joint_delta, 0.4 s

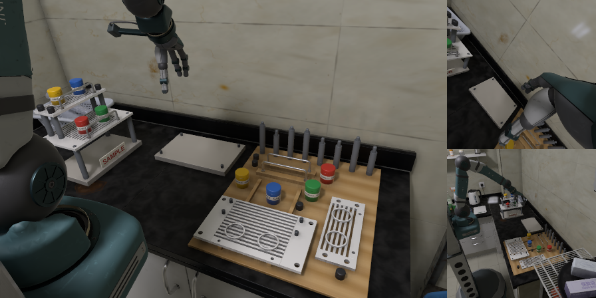R joints 0 9 120 14 0, 564 17 330, 0 0 -100, 100 0 0, 96, tips 15 -12 123, 23 105 124, 5 106 125. Torso joints 712. Base. Camera -147 -313 601, 81 24 -53, 25 -97 -6

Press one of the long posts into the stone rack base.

R513524488489499493t500508501i501489501m501491500 B500500500
